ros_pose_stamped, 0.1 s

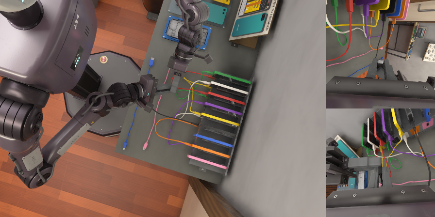R 375 21 158, 66 44 -61, 1 -82 -57, 8. L 399 30 161, 1 -82 -58, 1 -58 82, 16. Base. Camera 429 -171 1334, -4 10 -99, 95 31 0
right_pose: {position: {x: 0.3746, y: 0.0212, z: 0.1578}, orientation: {x: -0.891, y: 0.100, z: -0.339, w: 0.284}}
right_gripper: {position: 0.0078}
left_pose: {position: {x: 0.3986, y: 0.0302, z: 0.1608}, orientation: {x: 0.888, y: 0.006, z: 0.000, w: 0.461}}
left_gripper: {position: 0.0159}
base: {forward: 0.0000, left: 0.0000, turn_left: 0.000}

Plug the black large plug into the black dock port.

right_pose: {position: {x: 0.3744, y: 0.0202, z: 0.1576}, orientation: {x: -0.891, y: 0.101, z: -0.339, w: 0.283}}
right_gripper: {position: 0.0000}
left_pose: {position: {x: 0.3987, y: 0.0311, z: 0.1611}, orientation: {x: 0.888, y: 0.006, z: 0.000, w: 0.461}}
left_gripper: {position: 0.0279}
